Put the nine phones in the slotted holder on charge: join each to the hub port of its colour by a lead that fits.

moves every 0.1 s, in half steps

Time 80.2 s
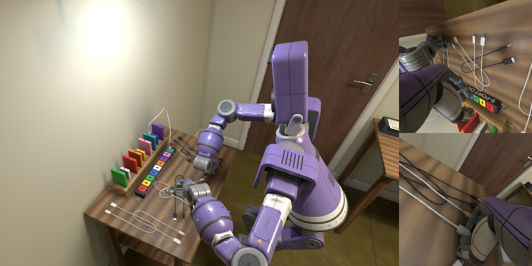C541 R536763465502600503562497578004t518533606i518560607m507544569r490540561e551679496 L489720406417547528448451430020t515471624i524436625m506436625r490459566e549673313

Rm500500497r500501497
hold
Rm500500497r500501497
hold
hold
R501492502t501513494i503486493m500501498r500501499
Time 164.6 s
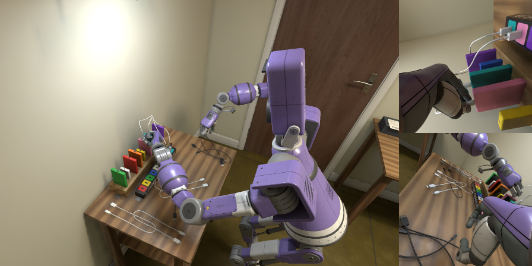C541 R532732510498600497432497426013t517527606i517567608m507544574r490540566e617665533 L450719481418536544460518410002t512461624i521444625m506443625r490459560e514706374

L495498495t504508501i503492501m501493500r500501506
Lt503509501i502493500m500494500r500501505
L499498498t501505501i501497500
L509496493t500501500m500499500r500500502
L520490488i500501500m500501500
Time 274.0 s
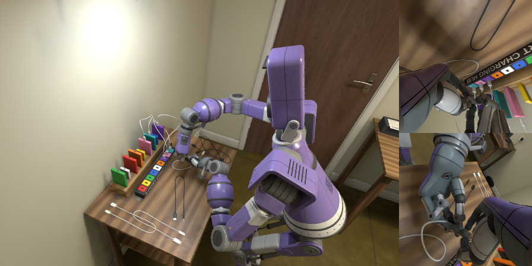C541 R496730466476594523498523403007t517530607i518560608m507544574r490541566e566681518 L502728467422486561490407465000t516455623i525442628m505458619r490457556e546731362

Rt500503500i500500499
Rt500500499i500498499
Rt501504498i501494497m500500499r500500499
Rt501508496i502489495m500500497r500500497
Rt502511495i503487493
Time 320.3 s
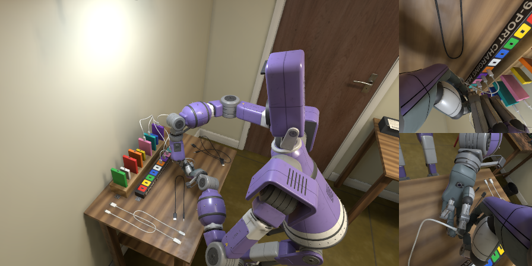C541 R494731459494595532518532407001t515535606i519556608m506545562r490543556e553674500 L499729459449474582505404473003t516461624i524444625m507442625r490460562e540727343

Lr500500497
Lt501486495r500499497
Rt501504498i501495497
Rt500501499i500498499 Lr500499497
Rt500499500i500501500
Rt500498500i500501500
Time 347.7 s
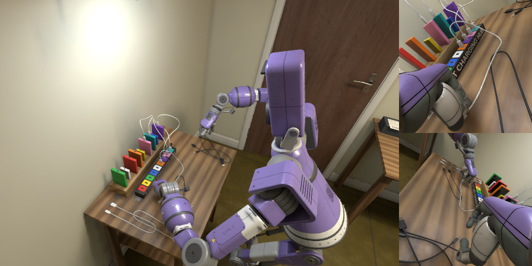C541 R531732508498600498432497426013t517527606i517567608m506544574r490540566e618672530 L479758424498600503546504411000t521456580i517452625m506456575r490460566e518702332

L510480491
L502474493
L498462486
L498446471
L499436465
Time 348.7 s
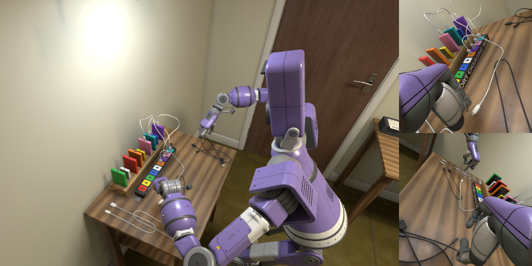C541 R531732508498600498432497426013t517527606i517567608m506544574r490540566e618672530 L480740415498600503546504411000t521456580i517452625m506456575r490460566e519693322

L504502522500506500500e488500516
L511504547500514500500
L518508578500522500500
L524510599500528500500
L528510615500534500500
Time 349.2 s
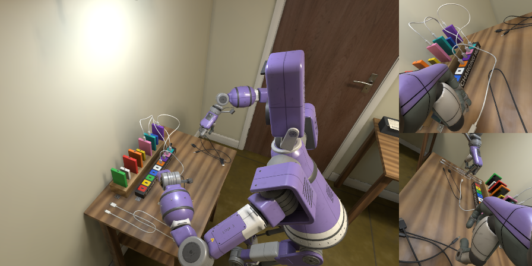C541 R531732508498600498432497426013t517527606i517567608m506544574r490540566e618672530 L483742429499600503533504406000t521456580i517452625m506456575r490460566e514697333

L531512616500536500500
L530514620500534500500
L526522615500530500500
L519538598500522500500
L508554573501512502500
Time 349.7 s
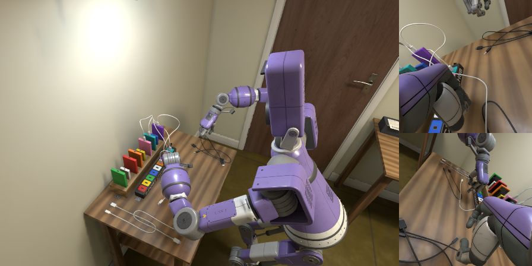C541 R531732508498600498432497426013t517527606i517567608m506544574r490540566e618672530 L490747458500600503506503400000t521456580i517452625m506456575r490460566e509701361

L502554543e509514547
L501544525
L498528509
L505524503
L518514503
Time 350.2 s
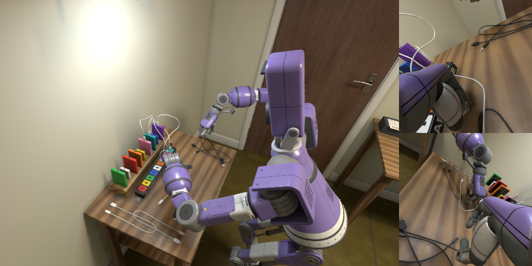C541 R531732508498600498432497426013t517527606i517567608m506544574r490540566e618672530 L490757464500600503504503400000t521456580i517452625m506456575r490460566e511704368

L538506510
L552502515
L559502517
L561502518
L561502518
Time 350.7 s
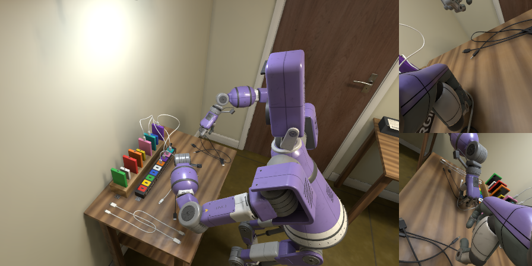C541 R531732508498600498432497426013t517527606i517567608m506544574r490540566e618672530 L503758468499600503504503400000t521456580i517453624m506456575r490460566e514708369

L561502516
L561502516
L561502518
L563502518
L561502518
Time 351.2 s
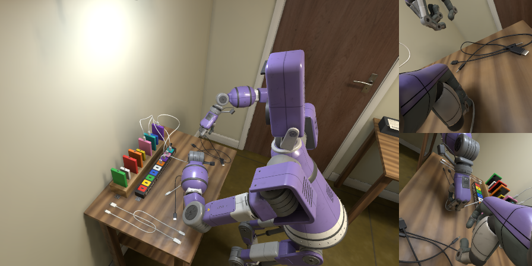C541 R531732508498600498432497426013t517527606i517567608m506544574r490540566e618672530 L518758473499600503504503400000t521456580i517453624m506456575r490460566e518712372

L561502518i500499500
L561502518e514512521
L563500518i500498501
L563500518
L561500516
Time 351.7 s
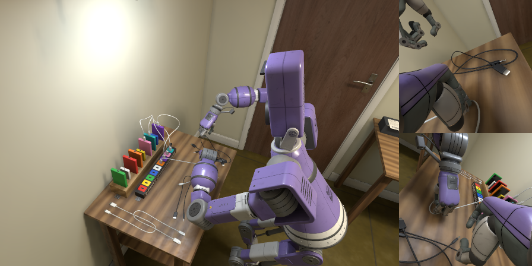C541 R530732508498600498432497426013t517527606i517567608m506544574r490540566e618672530 L532758477499600503505503400000t521456580i517453624m506456575r490460566e522715378

L547496512
L529488506i500498501
L508478500
L496468495
L492450486
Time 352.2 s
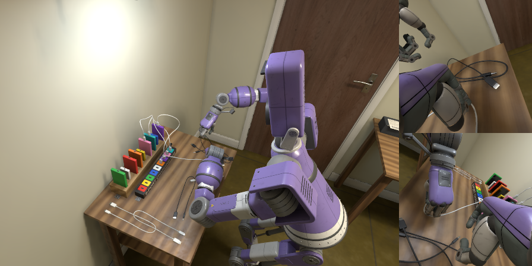C541 R531732508498600498432497426013t517527606i517567608m506544574r490540566e618672530 L539754478499600503504503400000t521456580i517450625m506456575r490460566e523716380

L490434472i500501500
L479426446
L468430422i500502499
L455450400e465468404
L451470391499500498500e472468387
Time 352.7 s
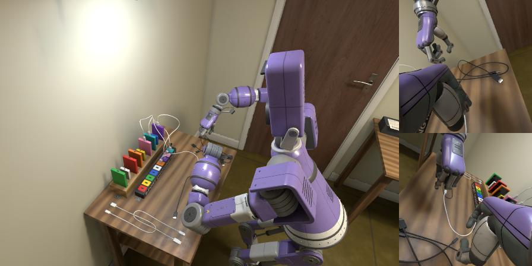C541 R531732508497600498432497426013t517527606i517567608m506544574r490540566e618672530 L533738463499600504504504400000t521456580i518454624m506456575r490460566e515710367

L447480384
L447482386i500498501
L448482388
L448482388
L449482392
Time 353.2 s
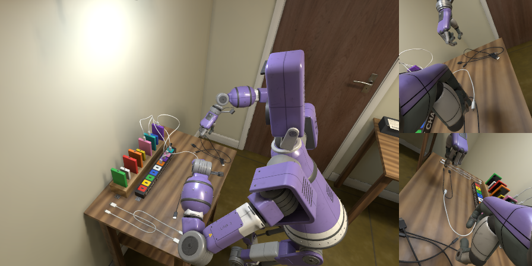C541 R531732508497600498432497426013t517527606i517567608m506544574r490540566e618672530 L520733434500600504504504400000t521456580i518453624m506456575r490460566e515700335

L453482399
L463486419
L473490441
L485496469
hold
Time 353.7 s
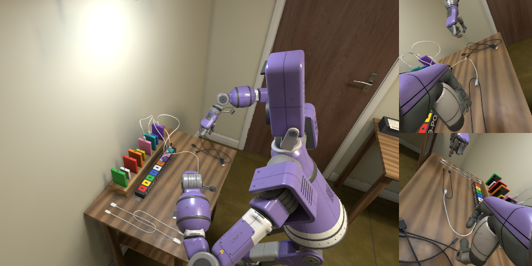C541 R531732508498600498432497426013t517527606i517567608m506544574r490540566e618672530 L511729415500600504504504400000t521456580i518453624m506456575r490460566e521689316

hold
hold
L502506520
L502514545
L505526576e471540573
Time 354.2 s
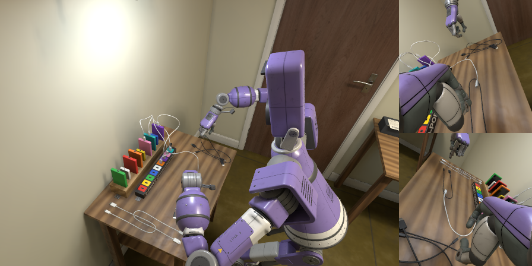C541 R531732508498600498432497426013t517527606i517567608m506544574r490540566e618672530 L511731419500600503504503400000t521456580i518453624m506456575r490460566e519692321

L506532594
L507536608
L509536614
L510538618
L510542616501500502500
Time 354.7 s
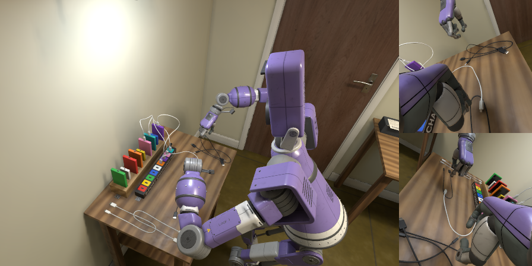C541 R531732508498600498432497426013t517527606i517567608m506544574r490540566e618672530 L513740446501600503504503400000t521456580i518453624m506456575r490460566e513704347

L507554606
L503562591
L499562563
L498550536
L499540517
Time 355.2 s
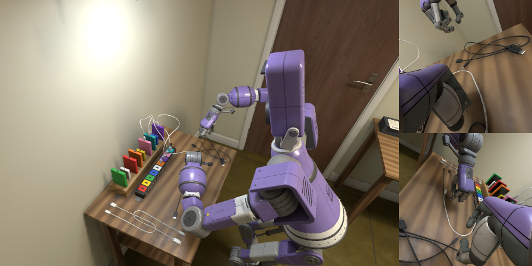C541 R531732508498600498432497426013t517527606i517567608m506544574r490540566e618672530 L514753466500600503504503400000t521456580i518453624m506456575r490460566e516711367

L502528506
L511518503
L523510506
L541506511e507508509
L549502513
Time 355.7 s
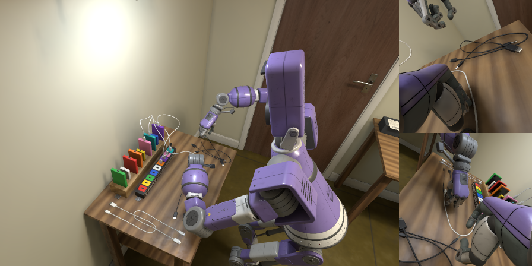C541 R531732508498600498432497426013t517527606i517567608m506544574r490540566e618672530 L518758468500600503504503400000t521456580i518453624m506456575r490460566e518713368

L556500513i499499500
L556500515
L556500515
L556500513
L556500513i500498501
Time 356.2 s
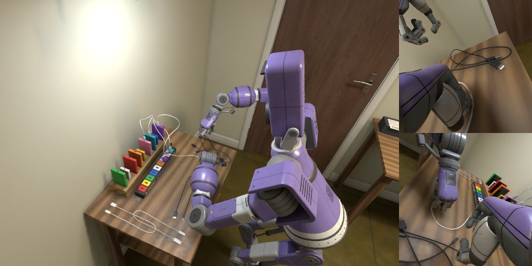C541 R531732508498600498432497426013t517527606i517567608m506544574r490540566e618672530 L532758472500600503504503400000t521456580i518454624m506456575r490460566e523717372

L556500515
L552500515
L547498514
L525490508i499499500
L504478501
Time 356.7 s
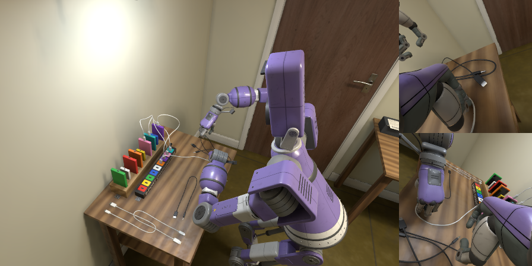C541 R531732508498600498432497426013t517527606i517567608m506544574r490540566e618672530 L544757475500600503504503400000t521456580i517453624m506456575r490460566e527721377

L492466492i500499500
L492456486
L490438474i500498501
L484424459i500498501
L467430433e460466447
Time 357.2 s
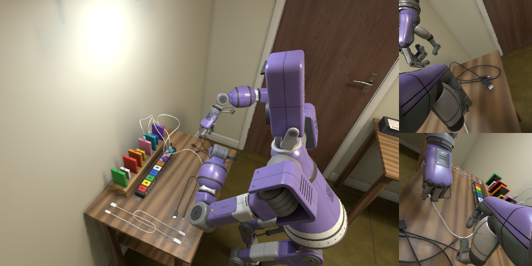C541 R531732508498600498432497426013t517527606i517567608m506544574r490540566e618672530 L541744470499600504504504400000t521456580i518453624m506456575r490460566e522717375

L452450410
L442468396
L439478393
L437484393
L437484393
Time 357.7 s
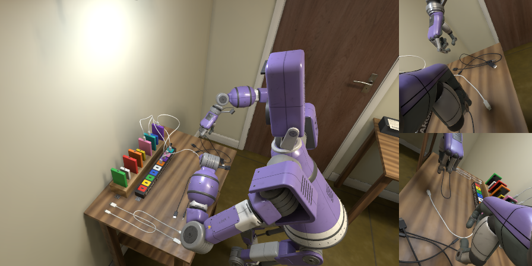C541 R531732508498600498432497426013t517527606i517567608m506544574r490540566e618672530 L527735445499600504504504400000t521456580i518452624m506456575r490460566e516708348

L437482395
L437482395
L440482396
L444484406
L456488425
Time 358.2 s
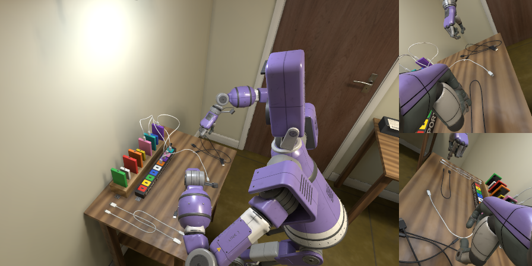C541 R531732508497600498432497426013t517527606i517567608m506544574r490540566e618672530 L514731421499600504504504400000t521456580i518452624m506456575r490460566e521694320

L465492443
L483496469
L493498490
hold
hold
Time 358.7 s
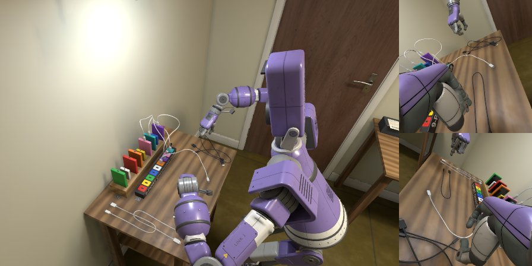C541 R531732508498600498432497426013t517527606i517567608m506544574r490540566e618672530 L508729411500600503504503400000t521456580i518452625m506456575r490460566e524689313

Re496494501
Re499484502
Re497478503
R500500500e497474503 L500500500
Re490474503
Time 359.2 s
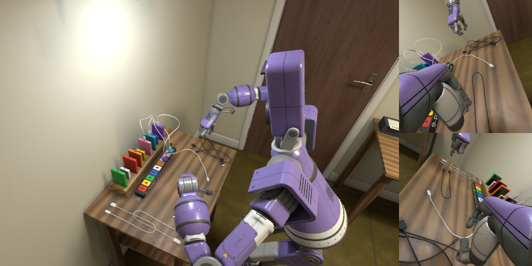C541 R531732508497600498432497426013t517527606i517567608m506544574r490540566e617668531 L508729411500600503504503400000t521456580i518452625m506456575r490460566e523689314

Re492474502
Re494474502
Re494474502
Re490474501 Le498494499
Re490474501
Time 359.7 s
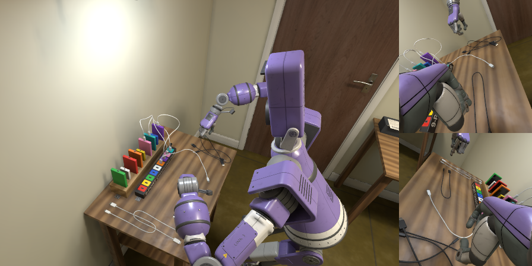C541 R531732508498600498432497426013t517527606i517567608m506544574r490540566e616662531 L508729411500600503504503400000t521456580i518452625m506456575r490460566e523689314

Re490470501
Re487472499
Re487472499 Le500496500
hold
hold
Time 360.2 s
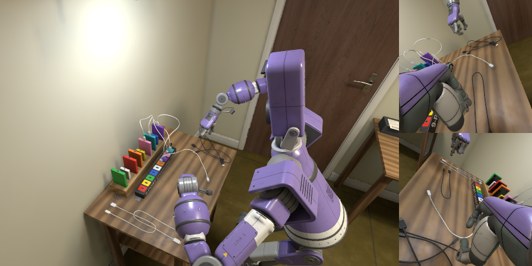C541 R531732508498600498432497426013t517527606i517567608m506544574r490540566e613655531 L508729411500600503504503400000t521456580i518452625m506456575r490460566e523688313

hold
hold
hold
B500503500
B501511500
B502520500
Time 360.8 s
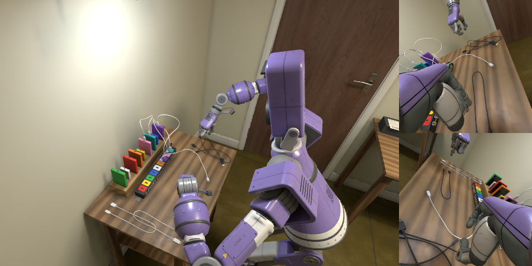C541 R530732506497600498432497426013t517527606i517567608m506544574r490540566e613655529 L507729409499600503504503400000t521456580i518452625m506456575r490460566e522688312

B502527500
B502529501
B502527501
B502520500
B501510500
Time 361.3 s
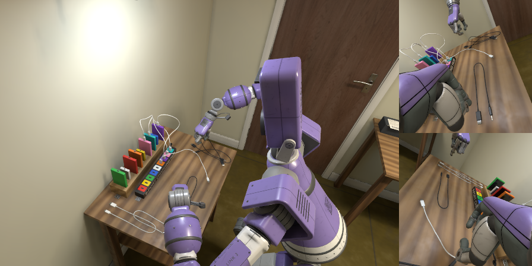C541 R523732494498600498433497426013t517527606i517567608m506544574r490540566e606655518 L501729397500600503504503400000t521456580i518452624m506456575r490460566e517688300

hold
hold
hold
hold
hold
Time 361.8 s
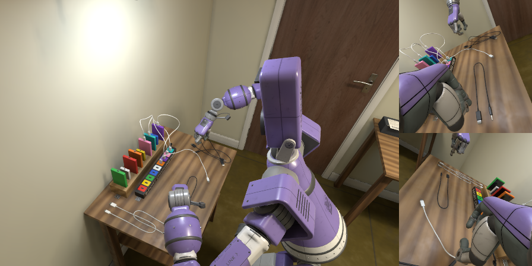C541 R524732494498600498433497426013t517527606i517567608m506544574r490540566e606655517 L501729398500600503504503400000t521456580i518452625m506456575r490460566e516688300

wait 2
Lt500500501i499498501
Lt500500511i499488503m500500506
Lt498512533i500469504m499496525
Lt496538542i501452501m499472544
Lt495550530i504455497m501448541
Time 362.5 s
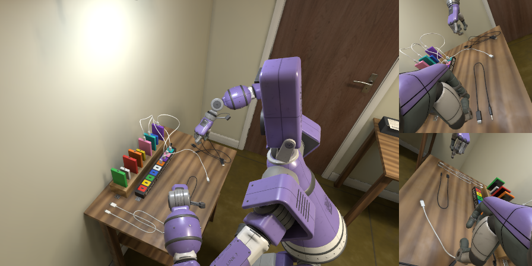C541 R524732494498600498433497426013t517527606i517567608m506544574r490540566e606655517 L501729398500600503504503400014t519468613i517426629m505451602r490460566e516688300

Lt497543511i505470496m501448524
Lt499524499i504483496m501464506
Li503491497m500483500
Li502496499
Lm500497500
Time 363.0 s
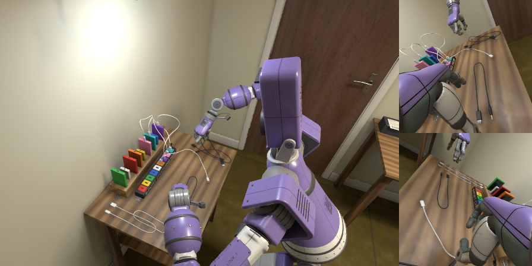C541 R524732494498600498433497426013t517527606i517567608m506544574r490540566e606655517 L501729398500600503504503400096t516512623i523396625m506395625r490460566e516688300

hold
hold
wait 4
R499500498500498500500i500499500 Lt499498501i500503501
R502502493500490500500t500502499i500498499 L501500504498506509500t499489501i500509501m500506500
R503502487500478500500t500506498i501494497m500500498r500500498e490514501 L501500510497514518500t499484501i500514501m500512500e495502505
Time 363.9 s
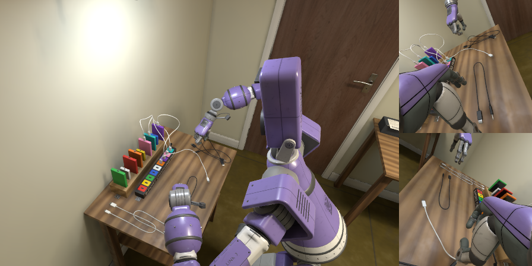C541 R524732493498600498436497423012t517528606i517566608m506544574r490540566e606655517 L501729398496600503502503400091t515505624i524401626m506397625r490460566e516688300

R504504478500464500500t500502499i500498499m500499500r500499500e482522501 L502502516495522526500t500486501i500512500m500512500e488510518
R506508471500452500500t501505498i501495498m500500498r500500498 L502502520493528535500t500489500i500511500m500512500
R509510464500444500500t500498501i499502501m500500501r500500501 L502504522491534542500t500488500i500511500m500512500
R508506462500440500500 L500500523492536546500t500487500i500512500m500512500
R510510460499438498500m500500502 L502504522493538548500t500489500i500511500m500512500
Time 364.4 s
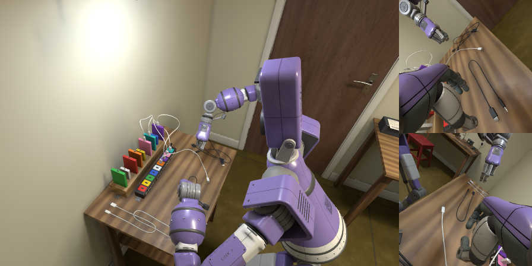C541 R526734485499600497476497403009t517530606i518565607m506543574r490540566e597659517 L500730403463593502475492403051t515485625i524420626m506417625r490460566e513691306

R508510462499440498500i500501501 L500504523493536548500t500490500i500512500m500512500
R510510460500440500500e443502489 L502504522491536548500t500491500i500512500m500512500
R508508462500440500500e444498487 L502504520492536546500t500491500i500508500m500512500
R510508460500438500500e441498483 L501506518491536548500t500497500i500506500m500505500
R510508460499438498500e438502480 L500506516493536548500t500496500m500505500
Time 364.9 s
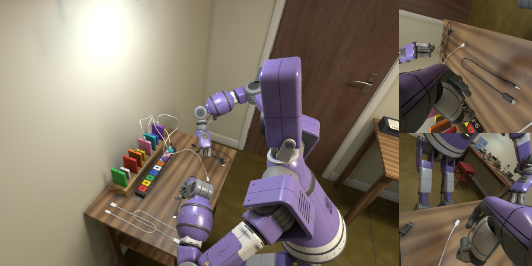C541 R528736475501600497530497405010t517529606i518565608m506543574r490540566e583660514 L499730409430570513454470416025t515474625i524434626m506433625r490460566e511694311

R508508460500438500500e442502479 L502508514493536548500t500497499i500503499m500502499
R508508462500440500500e442502477 L501508512493534548500t501489497i499506498m500506498r500500498
R508506462500440500500 L499506511493534548500t500498500i500502500m500501500r500499500
R510506462502438499500 L499506511493534550500t501491498i500504499m500504499r500500499
R508504462500440500500 L498508509493534550500t500504501i501497501m500499501r500500501
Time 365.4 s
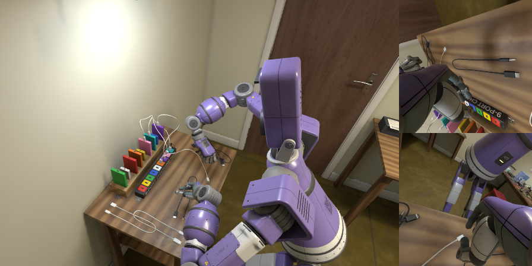C541 R531738465502600498575497434010t517529606i518565608m506543574r490540566e569660508 L498730413414537533450443434011t516465623i523440624m506438624r490460565e512697311

R508506462500440500500e448500469 L498508509493534550500
R509506464500440500500e449494467 L496508507493532550500
R509506464502440499500e450494464 L496508507493532550500
R508506462500440500500e449498460 L496508509493534550500
R510512462500440500500 L494508510493534548500
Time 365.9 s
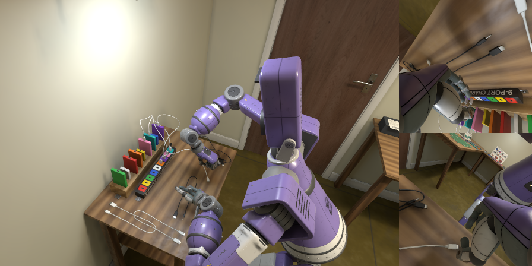C541 R533739456503600499598497482010t517529606i518565608m506543574r490540566e557660499 L497731416418503558464420452019t515470624i524436625m506436625r490460566e516698308

R508528462500442500500 L494506510493534550500
R508548462500448500500 L492506508493534550500
R506556471500462500500 L492506508493534550500
R505550480500476500500 L492504508493534548500
R504530491 L493504510494532545500
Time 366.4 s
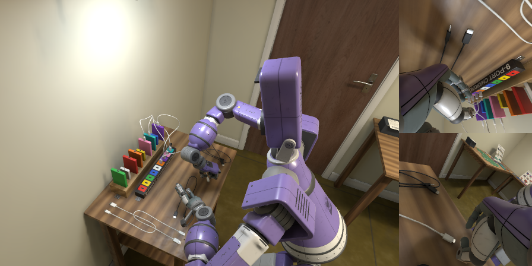C541 R535751449504600500598496517010t517529606i518565608m506543574r490540566e548666490 L496731419444476579490407465019t515470624i524436625m506436625r490460566e517697305

R501512496 L492504508495528543500
R500502500500500500500e497494497 L493504506495522535500
R500500500 L495502505497518526500
L497498503497510513500
L498500501
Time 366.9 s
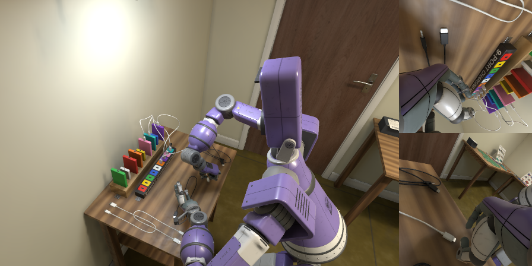C541 R535751449504600500598496517010t517529606i518565608m506543574r490540566e547666489 L496732421464468588506405468019t515470624i524436625m506436625r490460566e518696304

hold
hold
R497514505
R497528511
R498540515
R496538514502500501500
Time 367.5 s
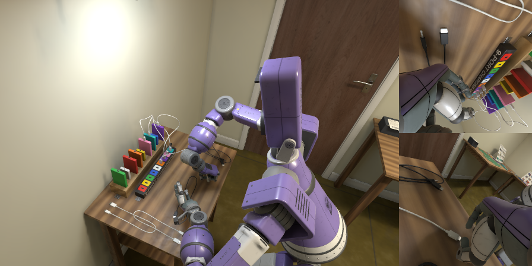C541 R534756450504600500598496517010t517529606i518565608m506543574r490540566e547669489 L496731421463468588506405468019t515470624i524436625m506436625r490460566e518696304

R498534509
R499524504
R501518502
R499516502
R500510500
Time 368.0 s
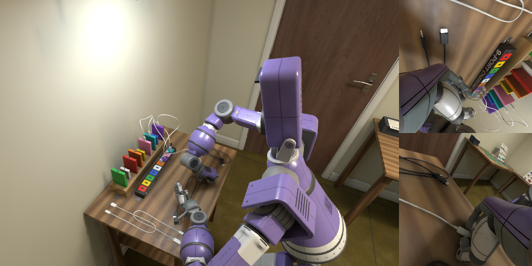C541 R534762452503600501598497517010t517529606i518565608m506543574r490540566e547674488 L496731421463468588506405468019t515470624i524436625m506436625r490460566e518696304

hold
hold
R500502500t500505500i500495500
R500504500
R500506500i500495500
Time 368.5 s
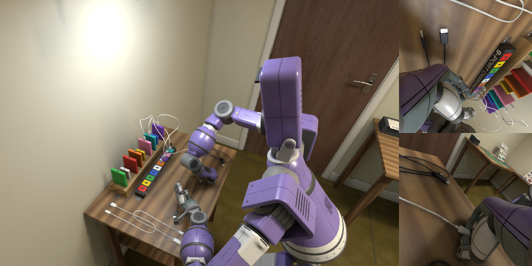C541 R534763452503600501598497517004t517533606i518561607m506543574r490540566e547674488 L496731421463468588506405468019t515470624i524436625m506436625r490460566e518696304

R500508500i500495500
hold
Rt500501501i500498501
Rt500499500i500499500m500500499
R498506501t501503498i501496498m500500497r500500497
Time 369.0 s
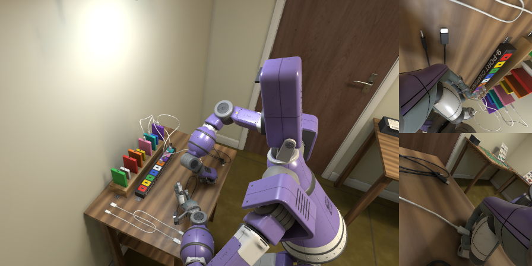C541 R534763452503600501598497517003t517534605i518559607m506543574r490540566e547674488 L496731421463468588506405468019t515470624i524436625m506436625r490460566e518696304

Rt501505497i501494497
Rt501505498m500500497r500500497
Rt501506498i501494498m500500497r500500497
Rm500500497
Rm500500497r500500497
